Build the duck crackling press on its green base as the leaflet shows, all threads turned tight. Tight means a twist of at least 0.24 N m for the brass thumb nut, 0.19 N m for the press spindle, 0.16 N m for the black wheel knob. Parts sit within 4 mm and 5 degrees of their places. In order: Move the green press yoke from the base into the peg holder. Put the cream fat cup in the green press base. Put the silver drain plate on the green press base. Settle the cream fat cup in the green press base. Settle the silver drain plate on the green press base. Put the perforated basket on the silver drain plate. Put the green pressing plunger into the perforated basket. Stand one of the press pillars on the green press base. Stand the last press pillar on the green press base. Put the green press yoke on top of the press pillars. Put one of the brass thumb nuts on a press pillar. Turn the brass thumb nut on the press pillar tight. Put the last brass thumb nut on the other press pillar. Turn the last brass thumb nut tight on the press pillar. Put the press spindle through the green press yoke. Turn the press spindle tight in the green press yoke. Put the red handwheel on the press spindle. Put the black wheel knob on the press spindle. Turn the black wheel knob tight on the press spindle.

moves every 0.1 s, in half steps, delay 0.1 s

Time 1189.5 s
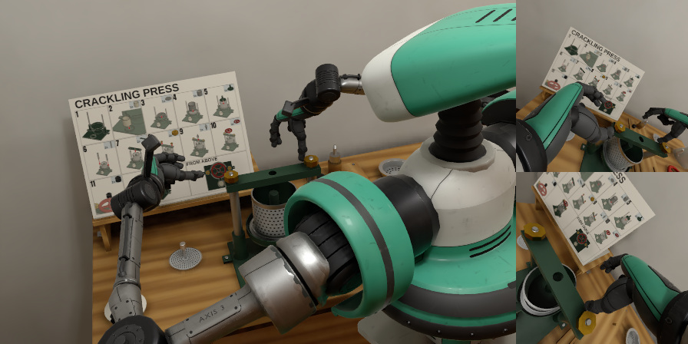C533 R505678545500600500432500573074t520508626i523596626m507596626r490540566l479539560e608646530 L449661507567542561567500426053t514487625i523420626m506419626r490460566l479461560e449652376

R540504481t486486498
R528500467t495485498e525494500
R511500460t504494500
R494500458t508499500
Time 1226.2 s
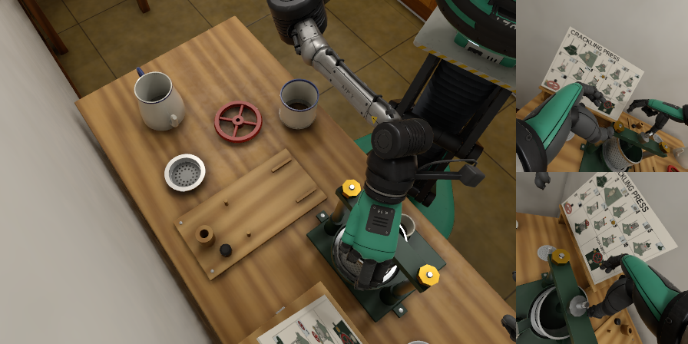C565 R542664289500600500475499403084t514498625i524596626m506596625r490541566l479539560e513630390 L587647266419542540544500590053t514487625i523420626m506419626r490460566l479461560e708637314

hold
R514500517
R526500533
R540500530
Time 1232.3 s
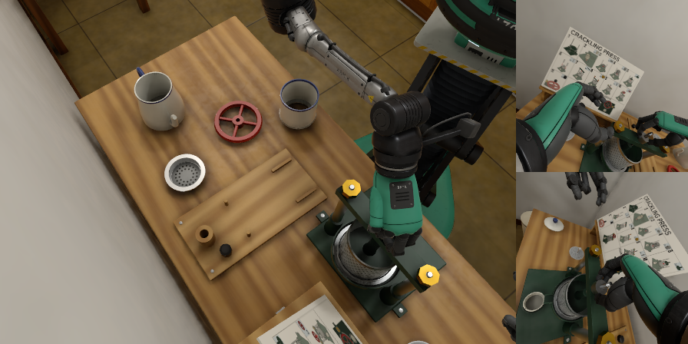C565 R552664299501600499511499401024t510527624i524563625m506567625r490543556l478542551e509631398 L587647266419542540544500590053t514487625i523420626m506419626r490460566l479461560e708637314

Rt513527490
hold
R500500500500508500500t514527490
R500500500500514500500
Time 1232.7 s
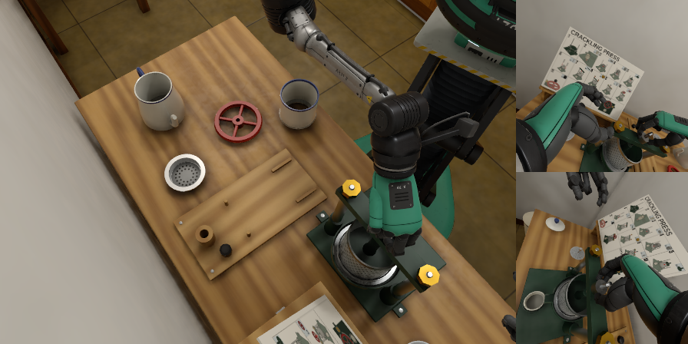C565 R552664299501600500511500401024t511527624i524563625m506567625r490543556l478542551e509631398 L587647266419542540544500590053t514487625i523420626m506419626r490460566l479461560e708637314

R500500500500516500500
R499500498500516500500
Rt514527490m499485494
hold
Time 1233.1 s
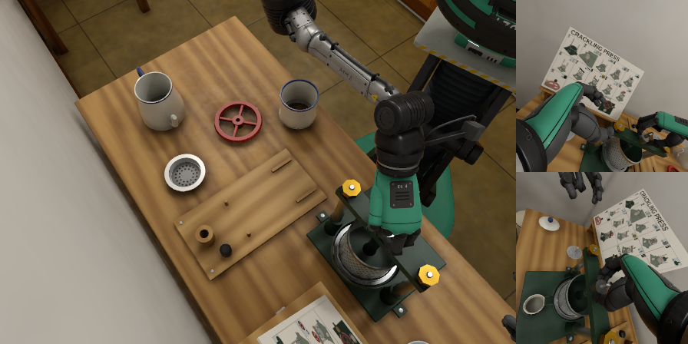C565 R552664299501600499502499400024t512527624i524563625m506567625r490543556l478542551e509631397 L587647266419542540544500590053t514487625i523420626m506419626r490460566l479461560e708637314

Rt505524492
Rt495516495i499491497m500485494
R497500503500500500500t490514495i499491497m500486495
Rt490511496
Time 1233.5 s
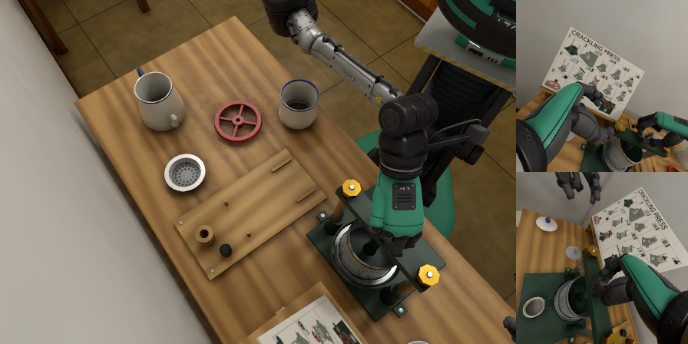C565 R553664298501600499501499400002t529544619i522559623m505564624r490543556l478542551e510631397 L587647266418542540544500590053t514487625i523420626m506419626r490460566l479461560e708637314

Ri499492498m500486496
Rt491511496m501486495
Ri499492497
Rt492509496i499493497m500487494
Rt490498500i500502499m500495497r500500503l500500502
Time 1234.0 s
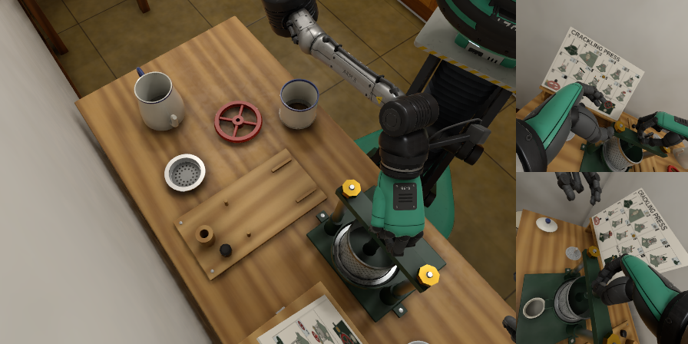C565 R553664298501600499501499400001t528545620i523557624m506564625r490543556l478542551e510631397 L587647266419542540544500590053t514487625i523420626m506419626r490460566l479461560e708637314

Rt490481504i501513501m501506499r500499504l501497505
R494500505t489474505i501518502m501512500r500498508l500499506
Rt488471505m501512501r500499504l500499504
Rt486477502m500507501l500500502
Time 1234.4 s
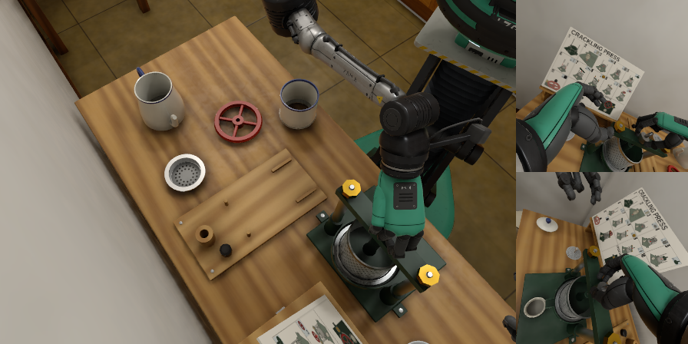C565 R553664298501600499500499400031t521526624i523572625m506572625r490541562l478540556e510631397 L587647266419542540544500590053t514487625i523420626m506419626r490460566l479461560e708637314

Rt494492500r500500502l501500502
Rt499501500
Rt502505500
Rt502504500r500500502l500500501
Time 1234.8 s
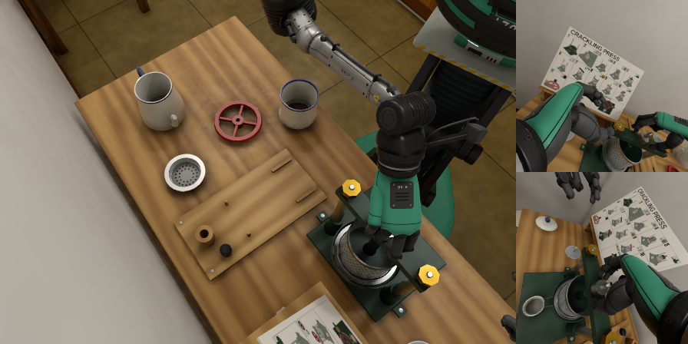C565 R552664298501600499501499400046t513515624i524576625m506576625r490541564l479540558e510631397 L586647266419542540544500590053t514487625i523420626m506419626r490460566l479461560e708637314

Rl500499501
hold
hold
R498500501500480500500
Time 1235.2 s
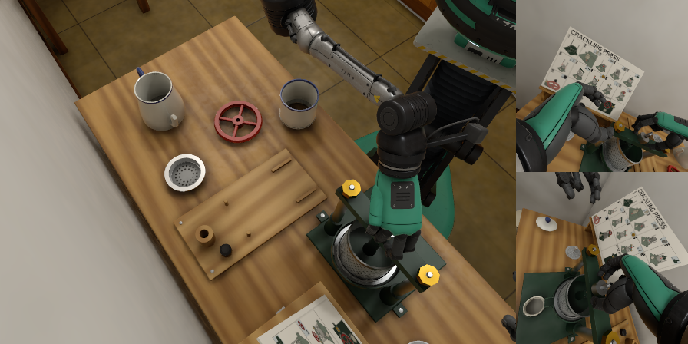C565 R552664298501600499501499400044t515517624i524576625m506576625r490541566l478539559e510631397 L587647266419542540544500590053t514487625i523420626m506419626r490460566l479461560e708637314

R498500501500456500500
R496500501501432502500
R496498501500416500500
R497498500498418501500
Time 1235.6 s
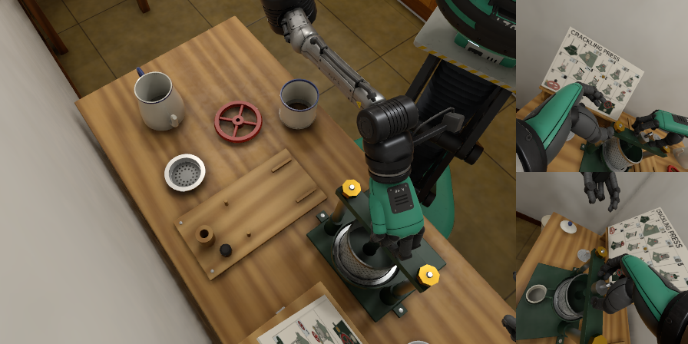C565 R552664299500600501536500407044t515517624i524576625m506576625r490541566l478539559e509631398 L587647266419542540544500590053t514487625i523420626m506419626r490460566l479461560e708637314

R500498500498430501500
R500498500500448500500
R500498500500464500500
R500500503500482500500
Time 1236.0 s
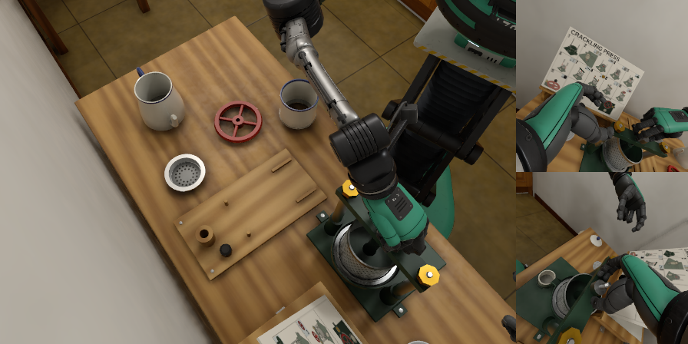C565 R552664299500600500573500432044t515517624i524576625m506576625r490541566l478539559e512632393 L587647266419542540544500590053t514487625i523420626m506419626r490460566l479461560e708637314

R500500503500494500500
hold
R500498500
hold
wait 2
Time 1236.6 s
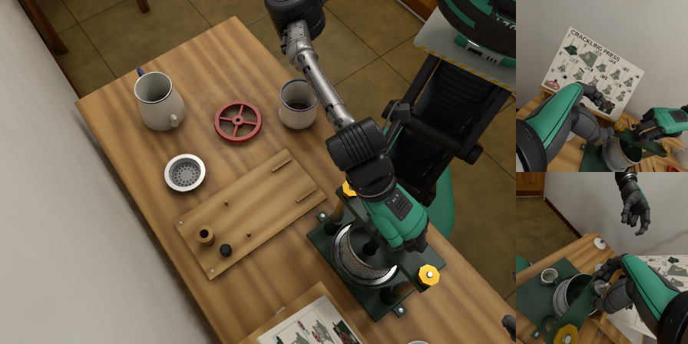C565 R552664299500600500577500436044t515517624i524576625m506576625r490541566l478539559e513632392 L587647266419542540544500590053t514487625i523420626m506419626r490460566l479461560e708637314

R502498499
hold
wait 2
Rt500506500i500494500m500494500
Rt500511500i500489500m500489500
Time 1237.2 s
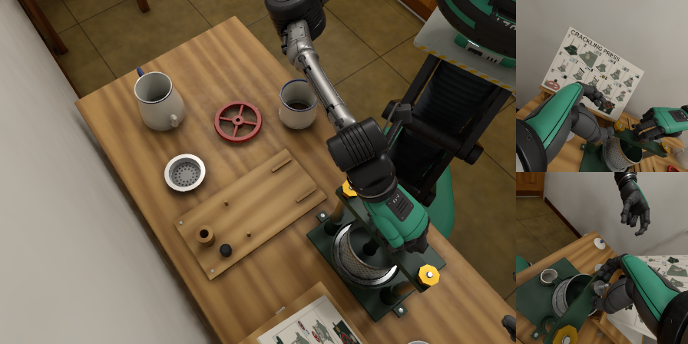C565 R552664299500600500577500436043t515518624i524576625m506576625r490541566l478539559e513632392 L587647266419542540544500590053t514487625i523420626m506419626r490460566l479461560e708637314

Rt500512500i500488500m500488500
Rt500502500i500489500m500488500
Rt501506498i500500499m500500499r500500499
Rt502517495i499497498m500497497r500500497l501501498
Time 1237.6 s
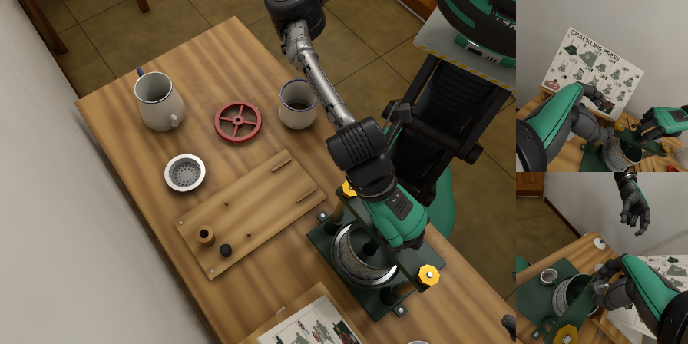C565 R552664299500600500577500436027t515523625i524564626m506565626r490541566l478539559e513632392 L586647266419542540544500590053t514487625i523420626m506419626r490460566l479461560e708637314

Rt503528490i498493496m500493494
Rt502528491i498491497m500491496r500500497l501500497
Rt502528491i498488497m499488496r500500497l500500498
Ri499487496l500500498
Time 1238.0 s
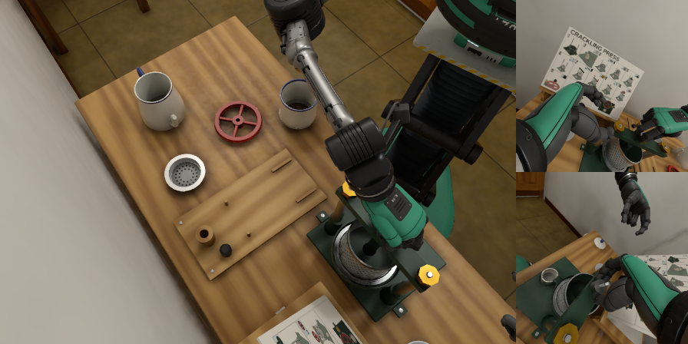C565 R552664299500600500577500436024t515526624i523565625m506566624r490541563l479540557e513632392 L586647266419542540544500590053t514487625i523420626m506419626r490460566l479461560e708637314

Rr500500497l500500498
R502498499l500501498
Rr500501497l500501498
R502498499500512500500
R502498499500534500500r500501498l500501498
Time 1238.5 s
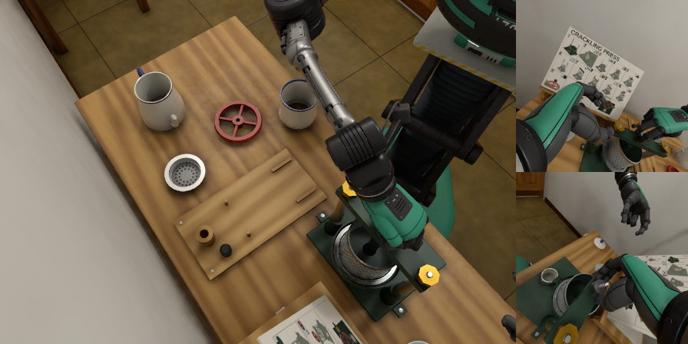C565 R552664299500600500576500435024t515526624i524564625m505565625r490541559l478541553e513632392 L586647266419542540544500590053t514487625i523420626m506419626r490460566l479461560e708637314

R502498499500552500500e482492525
R502498499500558500500m500488495r499501498l500501498
R500498497497550500500t508528491i497490497
R499498496497536500500
